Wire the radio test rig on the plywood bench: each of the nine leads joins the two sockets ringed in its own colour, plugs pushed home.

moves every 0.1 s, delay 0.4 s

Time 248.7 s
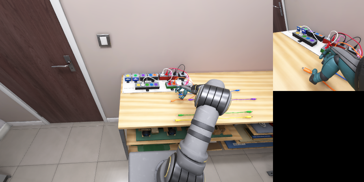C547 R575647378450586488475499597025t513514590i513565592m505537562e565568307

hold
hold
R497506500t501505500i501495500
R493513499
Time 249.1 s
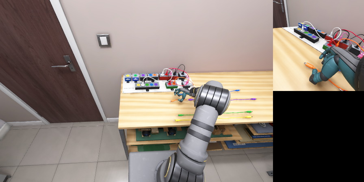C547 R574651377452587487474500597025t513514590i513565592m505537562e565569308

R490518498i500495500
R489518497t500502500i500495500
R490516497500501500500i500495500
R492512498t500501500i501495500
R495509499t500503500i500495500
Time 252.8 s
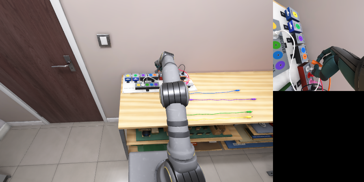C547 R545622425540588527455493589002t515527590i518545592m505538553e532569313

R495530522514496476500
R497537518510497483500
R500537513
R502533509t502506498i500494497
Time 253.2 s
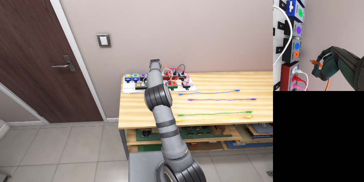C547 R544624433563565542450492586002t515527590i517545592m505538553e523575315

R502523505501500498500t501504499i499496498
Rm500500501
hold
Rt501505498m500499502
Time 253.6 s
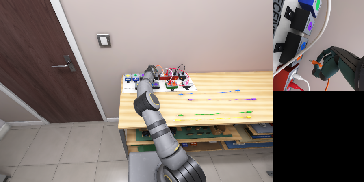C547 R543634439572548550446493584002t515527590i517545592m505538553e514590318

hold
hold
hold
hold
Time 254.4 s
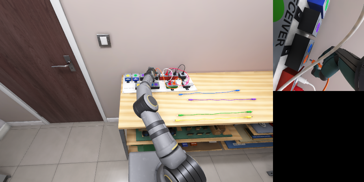C547 R543638440572547551446493584002t516526591i516546592m505537554e513596320

R501507500497500497500
R501507500
hold
R501503500
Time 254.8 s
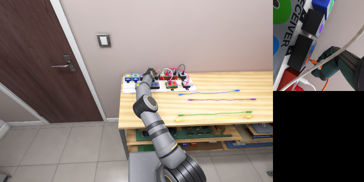C547 R543640440574545549446499584002t516526591i516546592m505537554e513597320

hold
Rt501506498i501495498
Rt501506497i501494497m500501499
Rt501507497i502493496
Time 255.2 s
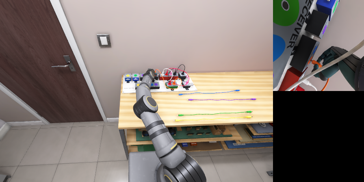C547 R543642440575545548446501584002t516527591i516546592m505537554e513599321

Rt501510495i502490494
Rt502517491i504484489m500500501
R501502500t503524485i504478481
R500504500t503522486i505479482m500500499
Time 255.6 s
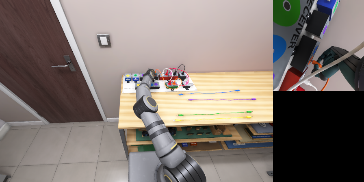C547 R543642440575545548446501584002t516527590i516546592m505537554e513599321

R500507500t503519489i505482486
R500510500t503517490i504483488
R501512500t503519489i505481486
R501511500t503521487i505480484
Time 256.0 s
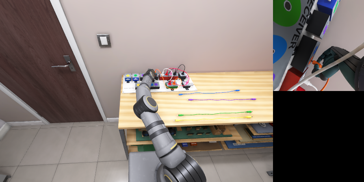C547 R543642440575545548446501584001t515527591i516546592m505538554e513599321

Rt504523485i506478481
Rt504524484i506477480
R501506500
hold
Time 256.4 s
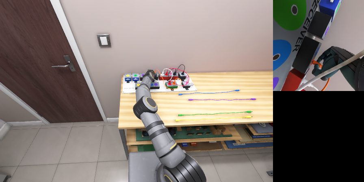C547 R540647435575545548445501584001t515528591i515546593m505538553e510603316

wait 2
R501502500t502513493i503487491
R500497499t500499500i500499500
R495489496i500501500
R489478492t500498500i500502500
R484465489t500498500i500502500
R484455486500500501500t500496500i499505500m500500501
R496450479497502508500t500492501i499511499m500499505
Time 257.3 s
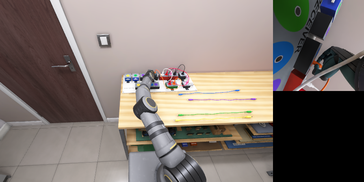C547 R540647435575545548445501584001t514528591i515546593m505538553e510603316

R512450470494504516500t499489500i498515498m500498506
R531460463490505525500t498489500i498514499m500499506e538426479
R543473460488506531500t499494499m500500505e555431479
R548483460487506534500
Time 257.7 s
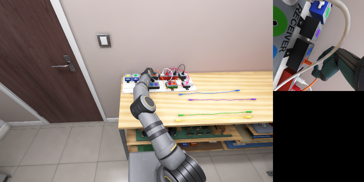C547 R539636437575545548445501584006t514525591i515549593m505538553e510594317

R548488461486506535500
R547491462486506535500m500500501
R546493464486506535500
R545496466487506535500
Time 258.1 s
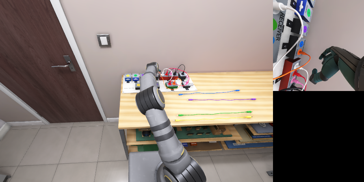C547 R545624427566563540450497587024t513513591i513564592m505536560e518573311

R545499469487507536500
R546502471487507536500
R547507474486507536500
R549516475486506535500
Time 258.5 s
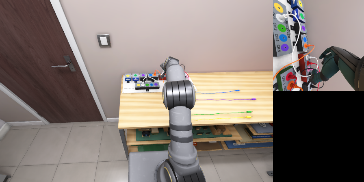C547 R559622415540588525458493591025t513513590i513565592m505536562e538562306

R552527476487507535500
R554540477487507535500
R554550478487507534500
R544556481489506530500
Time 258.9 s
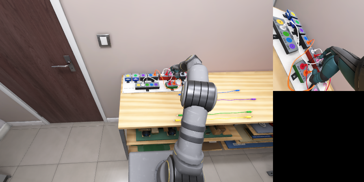C547 R569625400505599510468493594025t513513590i513566592m505536562e548565301

R532556484491504524500
R516548488494503515500
R505537492497502508500
R499523496
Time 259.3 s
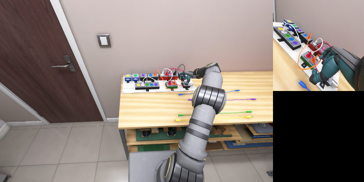C547 R589635397465594495478497598025t513513590i513566592m505536562e571579312

R498512498
hold
R500502500
hold
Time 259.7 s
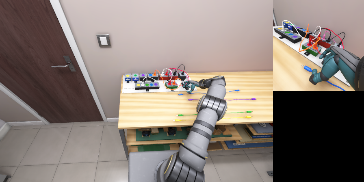C547 R588652394449586490481500598025t513513590i513566592m505536562e572592315

hold
hold
R496506499t500502500i500497499
R492512498500501499500t501505500i501495500
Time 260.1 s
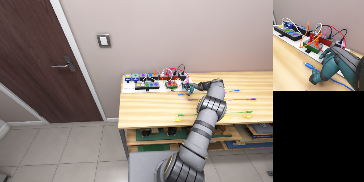C547 R588654394449585490481500598025t513513590i513566592m505536562e572592315

R488516497i501495500
R488517497500502499500t500503500i500495500
R489515498i501495500
R492512498500501499500t500501500i501495500
R494509499500501499500t501503500i501495500
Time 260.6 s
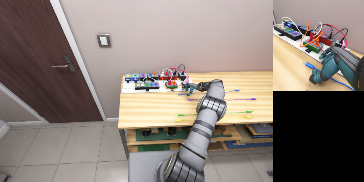C547 R587655394449586490481500598022t513515590i513563592m505536562e572592315

R496506499t500504500i500495500
R497504500t500504500i500495500
R498503500t500504500i500495500
Rt501504500i501495500
